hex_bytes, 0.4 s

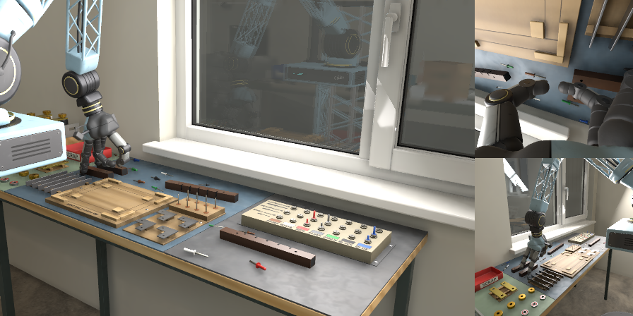R -367 457 1480, 34 94 1, -79 28 55, 15, tips 0 -20 158, 30 125 157, 0 18 160, -30 124 157. Camera 509, 1 27 96, 100 -2 0

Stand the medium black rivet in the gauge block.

80A8A381B800800801E5E800800800800800800800800800800800800
